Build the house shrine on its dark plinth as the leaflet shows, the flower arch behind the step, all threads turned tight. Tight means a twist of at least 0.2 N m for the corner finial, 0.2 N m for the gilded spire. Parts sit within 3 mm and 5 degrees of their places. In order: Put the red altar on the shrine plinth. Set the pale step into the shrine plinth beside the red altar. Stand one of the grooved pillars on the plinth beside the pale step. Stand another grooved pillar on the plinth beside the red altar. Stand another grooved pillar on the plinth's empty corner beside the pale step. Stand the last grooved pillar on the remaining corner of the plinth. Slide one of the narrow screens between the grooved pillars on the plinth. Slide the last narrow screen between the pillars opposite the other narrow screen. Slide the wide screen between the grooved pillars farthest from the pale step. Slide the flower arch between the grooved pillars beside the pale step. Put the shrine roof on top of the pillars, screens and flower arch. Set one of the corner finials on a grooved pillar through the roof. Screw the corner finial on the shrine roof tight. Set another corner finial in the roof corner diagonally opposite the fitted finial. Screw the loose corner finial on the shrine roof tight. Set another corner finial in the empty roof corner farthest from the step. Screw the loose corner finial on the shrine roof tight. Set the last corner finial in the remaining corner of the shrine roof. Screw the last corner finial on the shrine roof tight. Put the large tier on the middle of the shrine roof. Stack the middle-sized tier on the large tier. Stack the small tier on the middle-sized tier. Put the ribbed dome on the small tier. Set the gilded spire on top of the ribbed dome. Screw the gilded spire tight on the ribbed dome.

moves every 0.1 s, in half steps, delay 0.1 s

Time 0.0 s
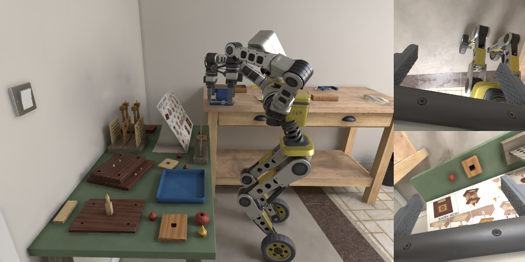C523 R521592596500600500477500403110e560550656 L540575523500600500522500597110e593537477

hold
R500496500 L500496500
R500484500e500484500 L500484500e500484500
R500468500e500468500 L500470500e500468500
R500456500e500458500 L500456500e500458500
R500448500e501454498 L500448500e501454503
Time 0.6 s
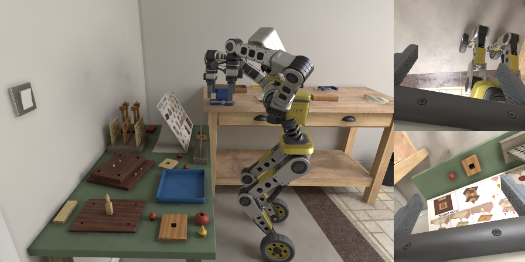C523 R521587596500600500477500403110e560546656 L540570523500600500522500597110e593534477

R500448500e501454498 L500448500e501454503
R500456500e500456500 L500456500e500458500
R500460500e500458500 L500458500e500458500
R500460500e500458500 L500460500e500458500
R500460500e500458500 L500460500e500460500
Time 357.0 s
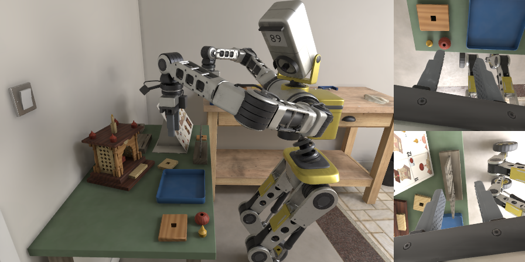C523 R515581562500600500599500511043e570536607 L482577432500600500520500598042e536543390

L501514496500488500500
L501532488500474500540
L499562477500452500540
L499586467500434500540
L501602461500420500535
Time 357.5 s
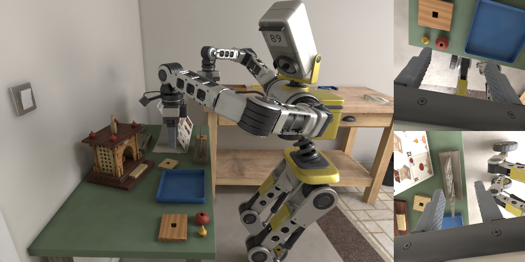C523 R515581562500600500599500511043e570536607 L482589428500600500487500599084e538549385

L499610460500412500500
L499612460499410502500
L500612458499410502500e517538476
L500612458500410500500e517532480
L500612458500410500500
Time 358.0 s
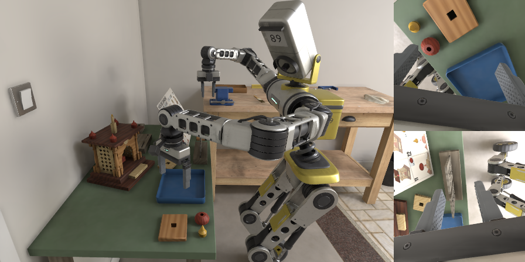C523 R515581562500600500599500511043e570536607 L482619417500600500418500557110e543560378

L499606460499416502500
L500594466499424502500
L499568474500444500500
L500544483500464500500
L500520493499482502500
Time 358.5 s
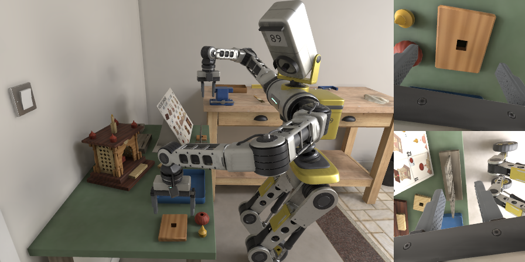C523 R515581562500600500599500511043e570536607 L482641409501600500400501501110e544568377

L501506498
hold
hold
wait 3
L497498500
hold
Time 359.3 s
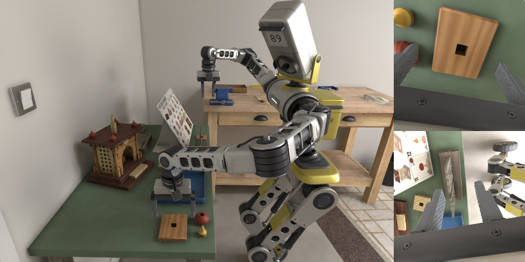C523 R515581562500600500599500511043e570536607 L482641408500600499400500498110e544568376

hold
hold
L500510500
L499524502
L497542500
L497554500502500501500
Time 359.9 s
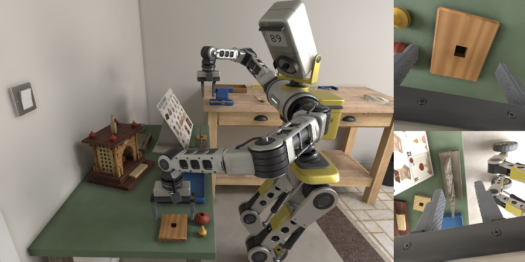C523 R515581562500600500599500511043e570536607 L482646409500600500400500499110e543570378

L498548499
L498532499
L500514500
hold
L500500500
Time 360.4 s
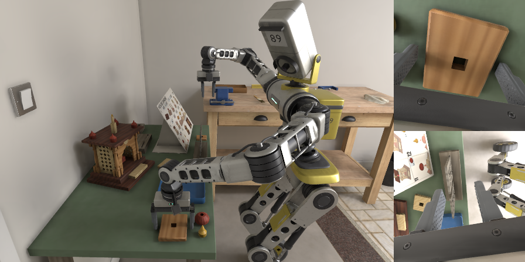C523 R515581562500600500599500511043e570536607 L481653408500600500400500498110e542573379

hold
L499500502500500500460
L500500500500500500460
L500500500500500500460
L500500500500500500490
L500500500500500500490
L500500500500500500490
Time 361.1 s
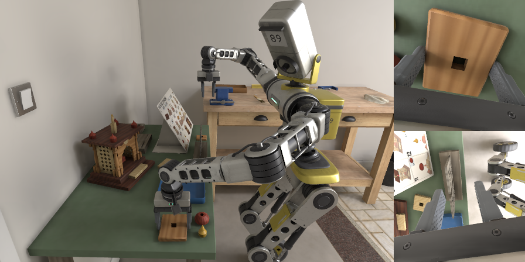C523 R515581562500600500599500511043e570536607 L481653409500600500400500498090e542574379

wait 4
L500482500
L500458500
L500424500
L500396500
Re500500500 L498376499e510448490
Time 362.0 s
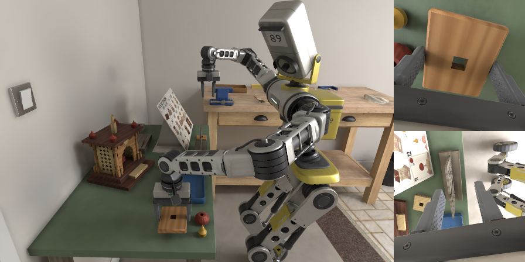C523 R515581562500600500599500511043e570536607 L481639408499600500400499499090e544568376

L499370502
L500370500
L500372500
L500376500
L499386502
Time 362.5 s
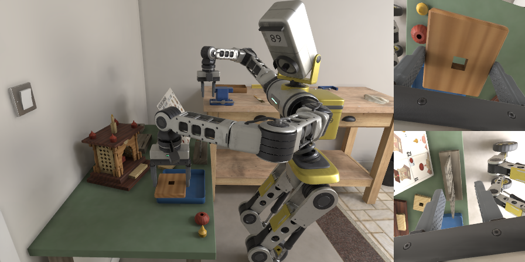C523 R515581562500600500599500511043e570536607 L481604409499600500400499499090e546555376

L500414500
L500446500
L500474500
hold
hold
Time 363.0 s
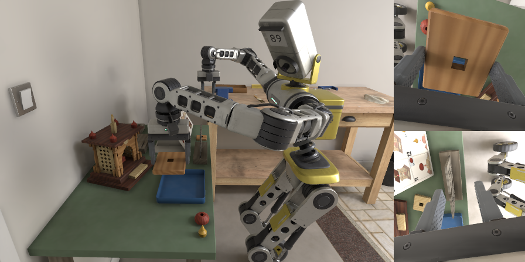C523 R515581562500600500599500511043e570536607 L481591409500600500400500499090e545551378

hold
hold
hold
L500502500
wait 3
B504500497
B514500490
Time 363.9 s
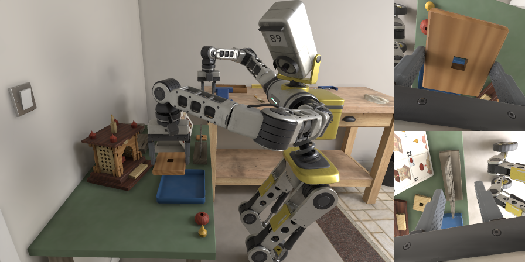C523 R515581562500600500599500510043e570536607 L481591409499600500400499499090e544551378

B528499479
B541499469
R498502503 L495502504 B552498462
L496500502 B558498457
B561498455
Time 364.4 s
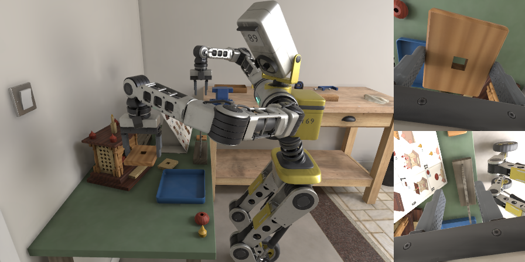C523 R504581572500600500600500500043e564537611 L454591423499600500400499509090e519551384

B559498456
B553498460
B544498467
B532499476
B518499486
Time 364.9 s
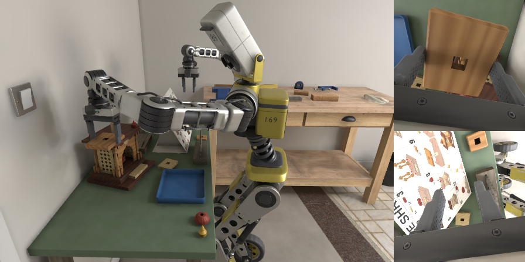C523 R489581589500600500599500486043e554537619 L418591449500600500403500523090e474551402

R501498496 L504498495
hold
hold
hold
L499500502
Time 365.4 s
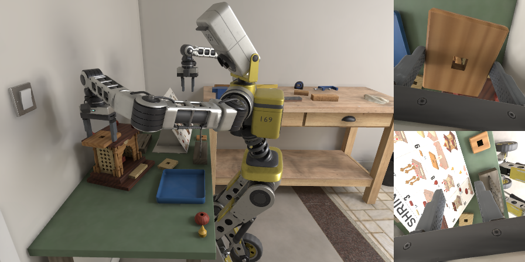C523 R488581591500600500599500484043e553536620 L415591451500600500403499525090e468551405

hold
hold
L497488509
L492476523
L491460548500502500500
L491452571500504500500
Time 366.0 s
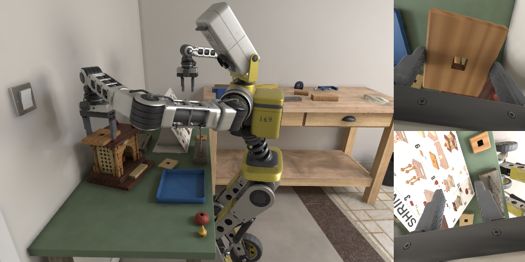C523 R488581591500600500599500484043e553536620 L414589454500600500403500525090e467550407

L490446590500504500500
L490448601500504500500
L491460610500504500500
L492476612500504500500
L493492606499504502500
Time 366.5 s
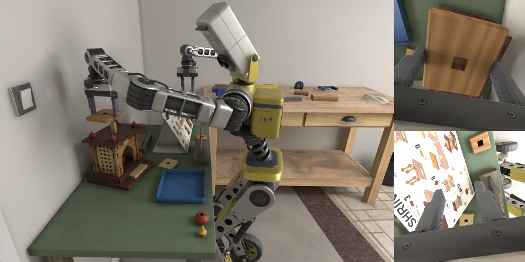C523 R488581591500600500599500484043e553536620 L411576478500600500404500528090e460542429

L494506592499504502500
L496520558
L497526525
L498516506
hold
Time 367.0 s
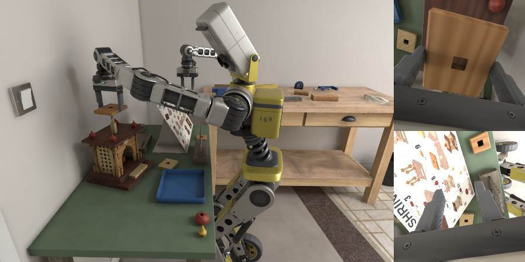C523 R488581591500600500599500484043e553536620 L410579497500600500405500531090e458543448

L500500500
hold
hold
hold
L503498499
hold
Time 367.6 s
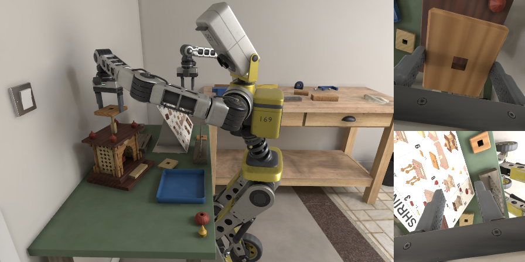C523 R488581591500600500599500484043e553536620 L410579497500600500405500531090e458543447

hold
hold
L500510500
L500524500
L500534500
L500534500
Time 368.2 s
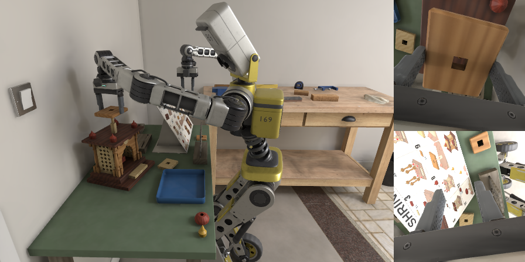C523 R488581591500600500599500484043e553536620 L410582497500600500405500531090e458545446

L500532500
L500526500
L500516500
hold
hold
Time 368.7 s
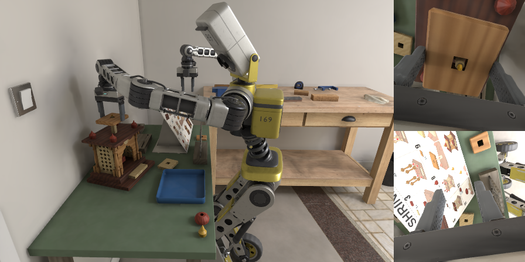C523 R488581591500600500599500484043e553536620 L410589497500600500405500530090e457548444

hold
L500510500
L499522502
L499532502
L500534500
L501536498
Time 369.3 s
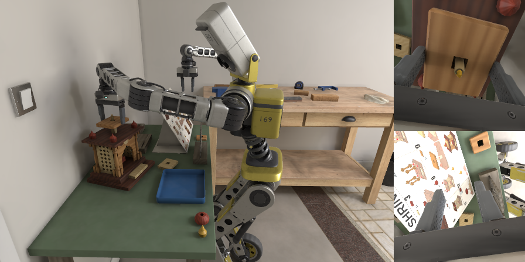C523 R488581591500600500599500484043e553536620 L410594498500600500405500531090e456551443

L500536500
L500532500
L500526500
L502514501
hold
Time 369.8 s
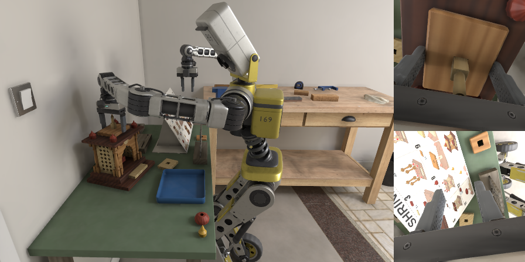C523 R488581591500600500599500484043e553536620 L410603497500600500405500530090e456554442

hold
L500502500500500500516
hold
L500500500
hold
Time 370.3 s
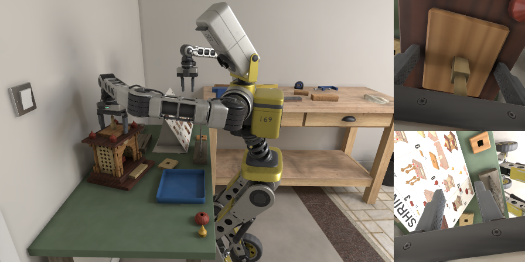C523 R488581591500600500599500484043e553536620 L410603497500600500405500530106e456554442

hold
hold
L500484500
L506466502500506500500
L531448507500528500500e505470493
L560440516500552500500e509464482
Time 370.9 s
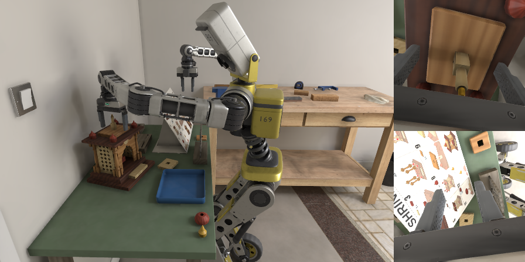C523 R488581591500600500599500484043e553536620 L413596498500600500408500539106e456551441

L586452521500574500500
L602472525500590500500
L607494527499596497500
L605514526499594497500
L595552525501584498500
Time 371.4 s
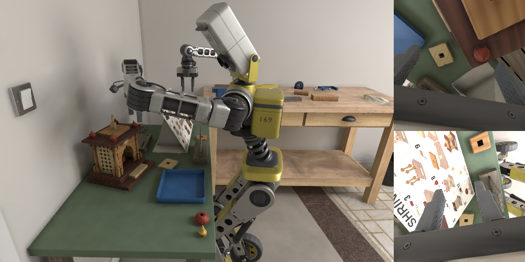C523 R488581591500600500599500484043e553536620 L439591505499600500463500593106e457548436

L580584519501570498500
L563606515501556498500
L553614513501546498500e492550504
L549616512500542500500e494548511
L546614513500540500500
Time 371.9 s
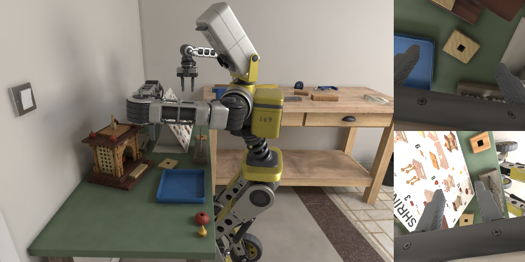C523 R488581591500600500599500484043e553536620 L455615509500600500511500599106e456558436

L545608512501538498500
L541598511500536500500
L531574507500526500500
L518546504500516500500
L506522500
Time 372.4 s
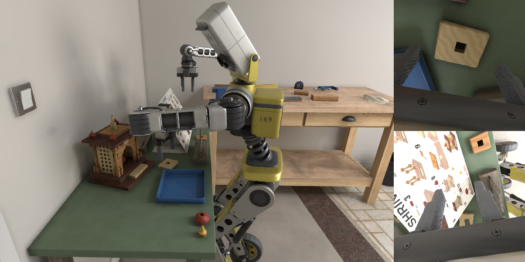C523 R488581591500600500599500484043e553536620 L465640511500600500541500591106e455572441

hold
hold
hold
L500510500
L500524500
L500542500
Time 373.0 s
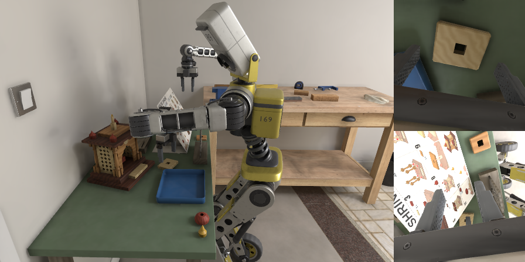C523 R488581591500600500599500484043e553536620 L465644511500600500542500591106e455574442

L499552502
L501546503
L500530500
L500514500
hold
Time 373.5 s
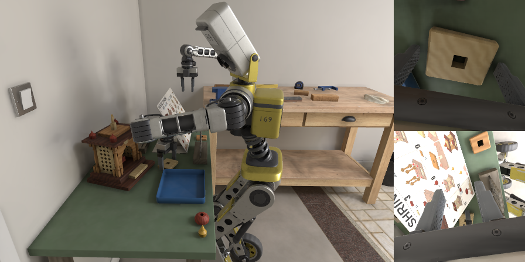C523 R488581591500600500599500484043e553536620 L465653511500600500542500591106e456579443

hold
hold
L500500500500500500460
L500500500500500500460
L500500500500500500460
L500500500500500500490
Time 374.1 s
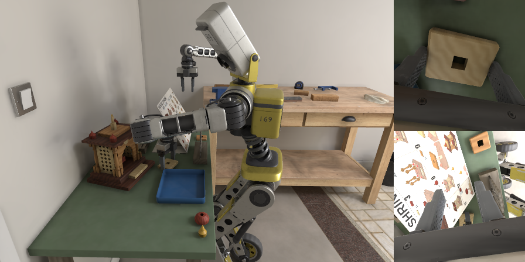C523 R488581591500600500599500484043e553536620 L465653511500600500542500591085e456579443

L500500500500500500490
L500500500500500500490
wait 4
L500484500
L498462499
L496430499
L492404499
L481388495500498500500
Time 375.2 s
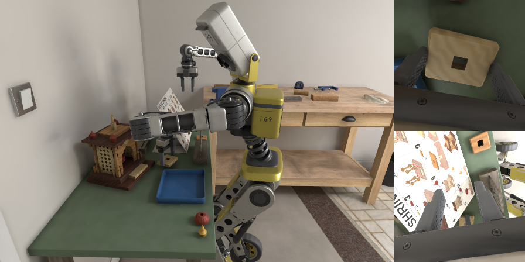C523 R488581591500600500599500484043e553536620 L465643511500600500542500591085e455572441

L471382491
L465380491499498497500
L460382492498496499500
L461382490
L459384489500498500500e509440493
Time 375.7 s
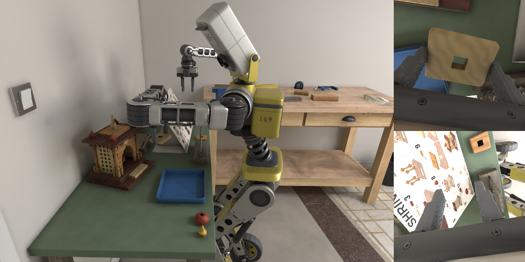C523 R488581591500600500599500484043e553536620 L456611509500600500539500592085e456556437

L445392486500496500500
L432400483500496500500
L420410479500496500500
L413418476500494500500e510454512
L403434475499494502500e511454521
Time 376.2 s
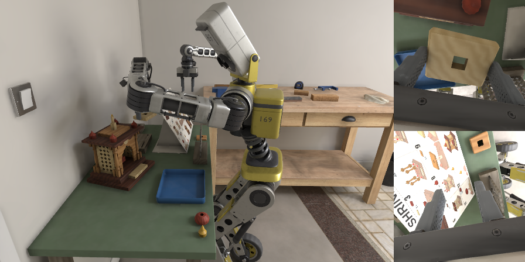C523 R488581591500600500599500484043e553536620 L441586505501600500537499593085e458547437

L393450473499494502500e507470533
L391478472499494502500
L401500474499494502500
L434520482
L469530493499496502500
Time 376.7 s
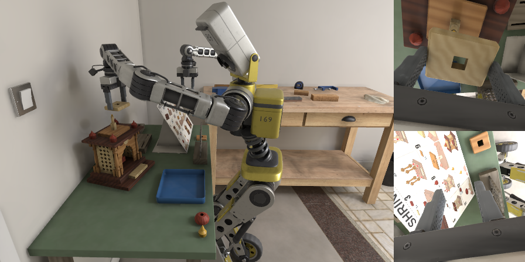C523 R488581591500600500599500484043e553536620 L414575498501600501532499595085e459541446

L490524498499498502500
hold
hold
hold
hold
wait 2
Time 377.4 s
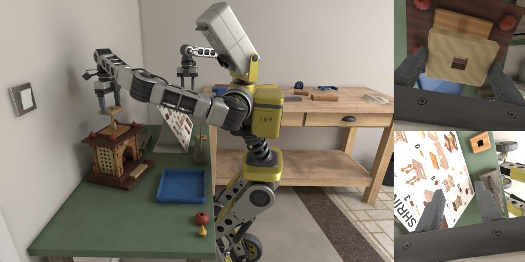C523 R488581591500600500599500484043e553536620 L410579497500600500530500595085e458543447

hold
L499512502
L499524502499500502500
L500534500
L500534500
L500532500
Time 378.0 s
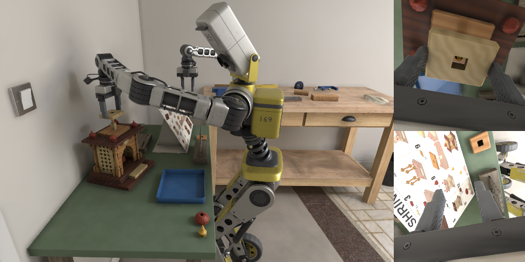C523 R488581591500600500599500484043e553536620 L410584497499600500531500595085e458545445

L500528500
L500516500
hold
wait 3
L500510500
L498522499
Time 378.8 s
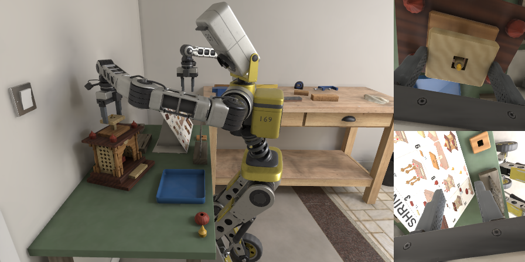C523 R488581591500600500599500484043e553536620 L410589497499600500530500595085e457548444

L499532497
L500534500
L500532500
L500526500
L500516500
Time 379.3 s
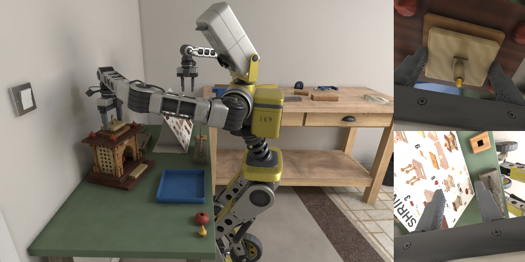C523 R488581591500600500599500484043e553536620 L410597497500600500530500595085e456551442

hold
hold
L500502500500500500517
hold
hold
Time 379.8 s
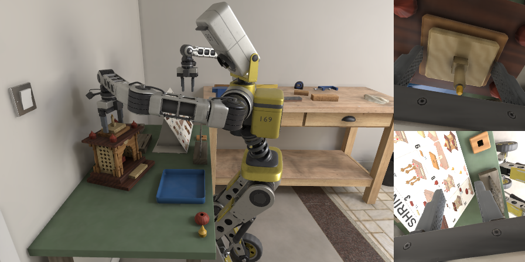C523 R488581591500600500599500484043e553536620 L410599497500600500530500595102e456552442

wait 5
L500498500
hold
hold
hold
R506516500500498500540 L500486500
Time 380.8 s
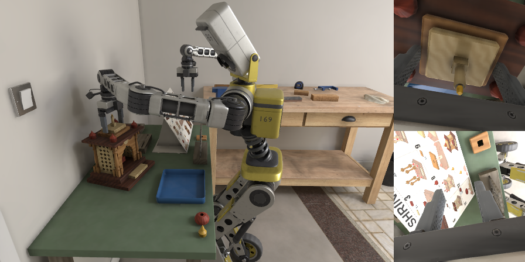C523 R488581591500600500599500484043e553536620 L410599497500600500530500595102e456552442

R513538499500498500540 L503470497
R523572500500496500540 L518454479500496500500
R534598500500492500500 L536448454500492500500
R541614498500490500500e530574522 L554458430500488500500
R541620498500490500500e532576518 L567474416500486500500
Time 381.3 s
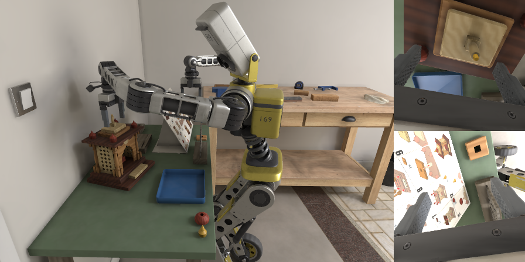C523 R493598591500600500599500489085e557544623 L415589491499600500527500596102e457548436

R541622498500490500500e534572513 L573482408501486498500e537492390
R541620498500490500500 L575484406499486497500
R541618498499492502500 L575484408499484497500
R537610499499492502500 L574486410499484497500
R524582498e508526501 L571486413501486498500
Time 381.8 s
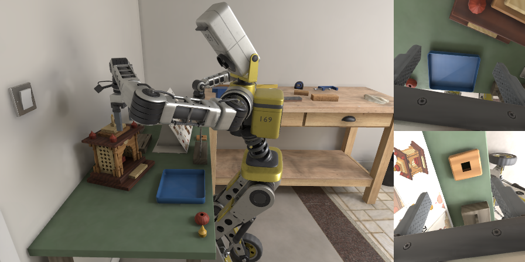C523 R505634590500600500600500498085e566563626 L437584464499600500512500599102e470548403

R511550500502498501500e497516501 L563486421501488498500
R504522501e497508503 L547490443499492497500
R502506501500500500500e500502500 L530494464499494497500
R499502502e500502500 L513498483
hold
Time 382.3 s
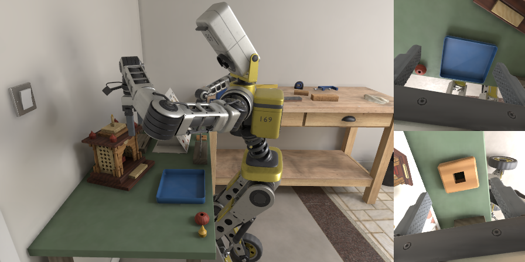C523 R507641590500600500600500499085e566565626 L448581451500600501505499600102e480551391

L500500500
hold
hold
hold
R500510500
R502524501
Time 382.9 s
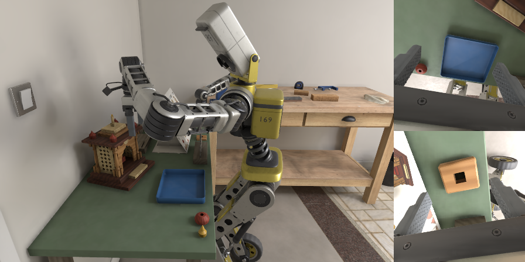C523 R507641590500600500600500499085e566565626 L448581451500600500505500600102e480551391

R501544503
R501556503
R501548503
R502532501
R500516500500502500500
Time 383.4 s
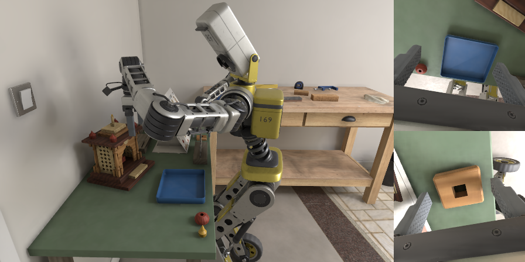C523 R507653591500600500600500499085e562567626 L448581451500600500505500600102e480551391

hold
R500500500
hold
R500500500500500500460
R500500500500500500460
R500500500500500500460
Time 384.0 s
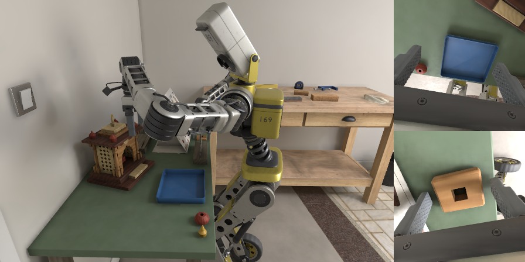C523 R507653591500600500600500498070e561567626 L448581451500600500505500600102e480551391

R500500500500500500490
R500500500500500500490
R500500500500500500490
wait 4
R500482500
R500460500
R500428500
R500402500
